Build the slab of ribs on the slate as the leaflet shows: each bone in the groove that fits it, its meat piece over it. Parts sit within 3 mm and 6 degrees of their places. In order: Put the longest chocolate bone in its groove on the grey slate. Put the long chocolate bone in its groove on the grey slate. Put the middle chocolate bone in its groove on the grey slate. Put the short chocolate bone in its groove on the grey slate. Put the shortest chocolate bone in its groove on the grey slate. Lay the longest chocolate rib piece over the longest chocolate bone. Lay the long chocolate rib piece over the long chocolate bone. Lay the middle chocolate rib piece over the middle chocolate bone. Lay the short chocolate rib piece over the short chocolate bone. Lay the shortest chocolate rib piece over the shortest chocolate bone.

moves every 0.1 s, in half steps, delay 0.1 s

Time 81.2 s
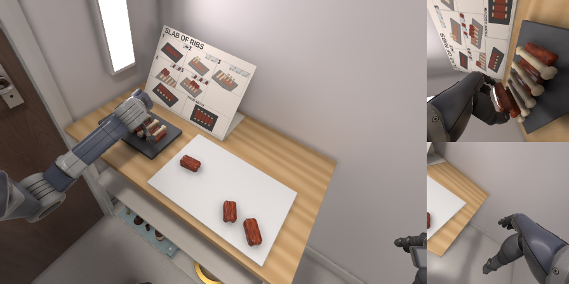C549 R596603271500600500556501583096t515488623i521606624m504606625r487607622l472604602e571604193 L445647408437565542444500417048t516493625i515404626m506455563r490457556l478459551e410641317

L496512500
hold
hold
hold
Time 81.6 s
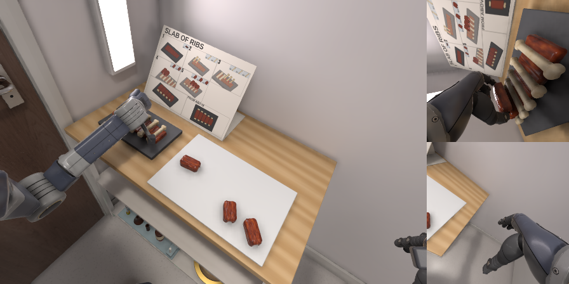C549 R596603271500600500556501583096t515488623i521606624m504606625r487607622l472604602e571604193 L444649409436565542445500417048t516493625i515404626m506455563r490457556l478459551e410642316

hold
hold
L501498498
hold
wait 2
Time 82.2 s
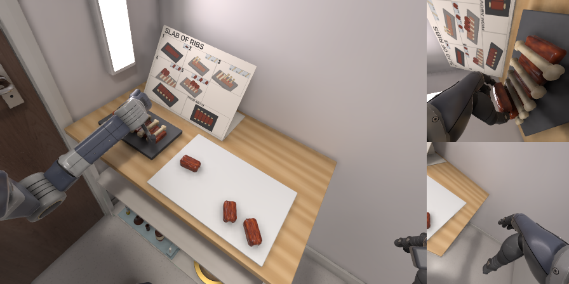C549 R596603271500600500556501583096t515488623i521606624m504606625r487607622l472604602e571604193 L445649409436565542445500417048t516493625i515404626m506455563r490457556l478459551e410642316

L497504497
L498510495500502500500
L497518492497502501500
L497524492497502501500
L498520495
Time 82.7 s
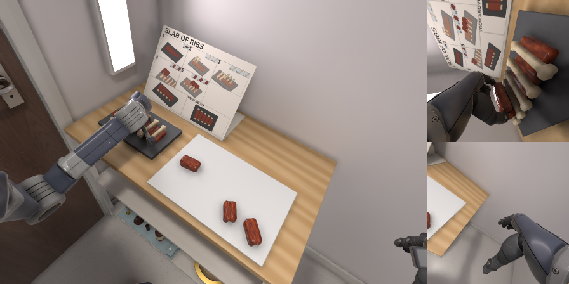C549 R596603271500600500556501583096t515488623i521606624m504606625r487607622l472604602e571604193 L444651408437565542444499417048t516493625i515404626m506455563r490457556l478459551e410643314

L498514499
hold
hold
hold
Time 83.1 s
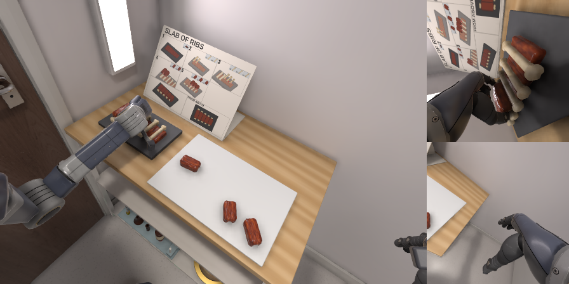C549 R596603271500600500556501583096t515488623i521606624m504606625r487607622l472604602e571604193 L444654408437565543443499418048t515493625i515404626m506455563r490457556l478459551e410644312

Lt500490500i500508502
Lt501500500i500501500
Lt500502500i500499500
Lt500502500i501498500
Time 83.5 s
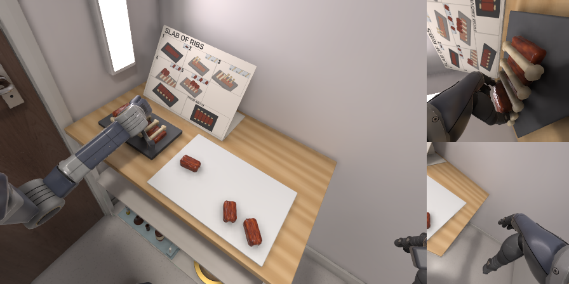C549 R596603271500600500556501583096t515488623i521606624m504606625r487607622l472604602e571604193 L444654408437565543443499418051t516495624i515404626m506455563r490457556l478459551e410644312

Lt499502500i500496499
Li500497499
hold
Lt500507500m500501504r500502502l500501501
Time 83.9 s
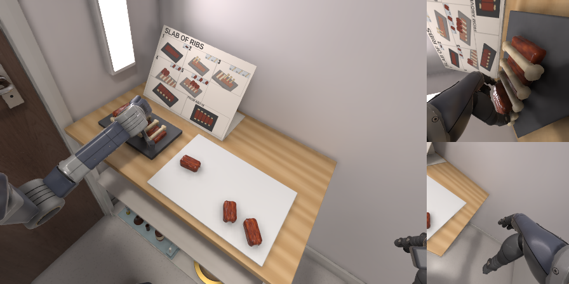C549 R596603271500600500556501583096t515488623i521606624m504606625r487607622l472604602e571604193 L444654408437565543443499418055t515498624i515401626m506455563r490457556l478459551e410644312

L498494499
L498482499r500501502l500500501
L508468488499498497500m500500502r500500503l501501502
L526460470497496492500i500498500m500500504r500500504l501501505
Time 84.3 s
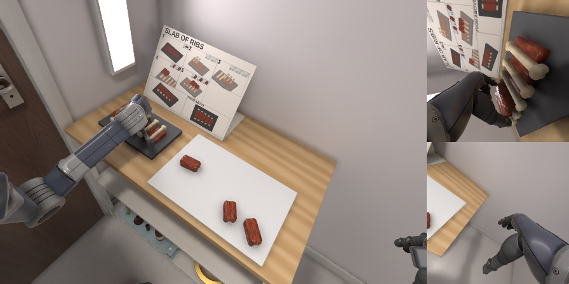C549 R596603271500600500556501583096t515488623i521606624m504606625r487607622l472604602e571604193 L445651407437565542444499417060t515504624i515402626m506456567r490459559l478459552e410643314

L548462456491492485500i500500499m500500505r500501503
L564472441487486479500m500500505r500502503
L572480431485482476500r500501503l500500502e537486530
L573486430485482474500m500500502e541486527
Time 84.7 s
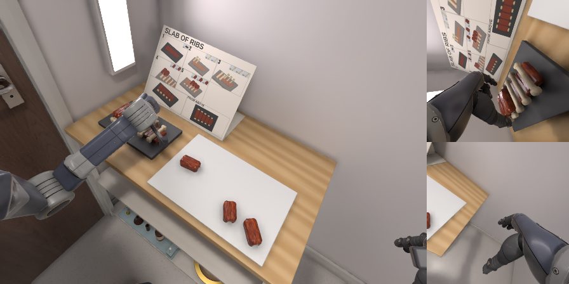C549 R596603271500600500556501583096t515488623i521606624m504606625r487607622l472604602e571604193 L457645396443575533450500413060t515504624i515402625m506456573r490461563l478460557e415642318

L573488430486482472500l500500502
L573492430486484472500r500499502
L573492430488484473500
L573492430488484473500l501500501
